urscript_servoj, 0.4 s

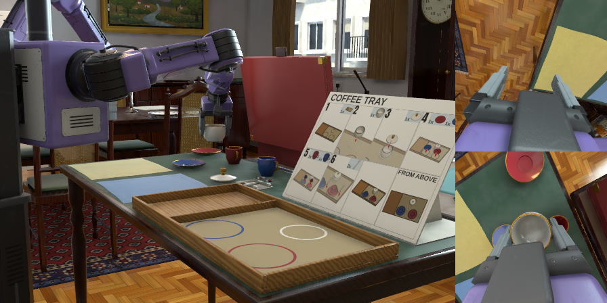R joints 106 28 65 79 -53 -61 9, 633 -73 111, 26 32 -91, 79 -61 1, 75. L joints 158 -10 -11 113 34 -56 -19, 461 280 154, 0 0 -100, -26 -97 0, 94. Torso joints 694. Base. Camera -695 -1225 342, 76 63 -17, 64 -77 0
servoj([1.8464, 0.4809, 1.1409, 1.3765, -0.9320, -1.0634, 0.1554]) # right
rq_move(52) # right
servoj([2.7618, -0.1790, -0.1970, 1.9751, 0.5857, -0.9838, -0.3392]) # left
rq_move(0) # left
set_torso([0.694])
set_base([0.000, 0.000, 0.0000])

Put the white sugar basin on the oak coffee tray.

servoj([1.9975, 0.8418, 1.0289, 1.7738, -1.0393, -1.0424, 0.2466]) # right
rq_move(79) # right
servoj([2.7644, -0.1807, -0.1963, 1.9773, 0.5856, -0.9827, -0.3389]) # left
set_base([0.000, 0.000, 0.0004])
